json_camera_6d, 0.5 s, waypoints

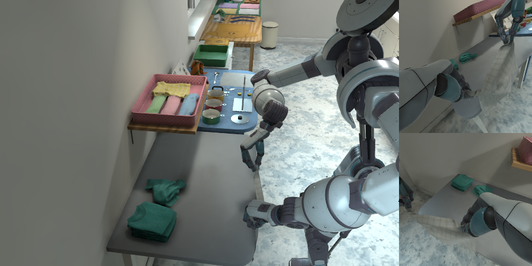R 242 146 1470, 17 97 20, -98 15 11, 0, tips 20 54 153, 29 66 156, 6 62 155. L 219 337 1275, 3 66 75, 85 37 -37, 0, tips 17 -57 152, 32 -63 155, 3 -65 156. Base. Camera 1892, -1 -83 -56
{"right": {"position": [0.242, 0.146, 1.470], "rotation": [-0.074, 0.212, -0.974, -0.983, 0.152, 0.108], "gripper": 0.000, "thumb": [0.020, 0.054, 0.153], "index": [0.029, 0.066, 0.156], "middle": [0.006, 0.062, 0.155]}, "left": {"position": [0.219, 0.337, 1.275], "rotation": [0.524, -0.650, 0.551, 0.851, 0.375, -0.368], "gripper": 0.000, "thumb": [0.017, -0.057, 0.152], "index": [0.032, -0.063, 0.155], "middle": [0.003, -0.065, 0.156]}, "base": [0.000, 0.000, 0.000]}

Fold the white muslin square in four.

{"right": {"position": [0.200, 0.169, 1.494], "rotation": [-0.002, 0.218, -0.976, -1.000, 0.013, 0.005], "gripper": 0.000, "thumb": [0.025, 0.086, 0.138], "index": [0.029, 0.042, 0.144], "middle": [0.007, 0.050, 0.149]}, "left": {"position": [0.184, 0.356, 1.293], "rotation": [0.528, -0.639, 0.559, 0.846, 0.454, -0.280], "gripper": 0.000, "thumb": [0.026, -0.088, 0.138], "index": [0.028, -0.042, 0.145], "middle": [0.007, -0.050, 0.149]}, "base": [0.000, 0.000, 0.000]}
